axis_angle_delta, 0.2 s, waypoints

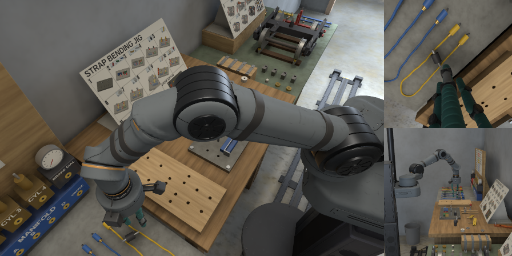R 547 326 45, -1 0 -100, 96 -27 -1, 36. Base. Camera 298 487 741, 25 -58 -77, -93 -37 -2

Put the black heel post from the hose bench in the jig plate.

position: 1.4 4.7 -1.4; rotation: 0.08 -0.06 1.00 8.2
base: 0.0 0.0 0.0
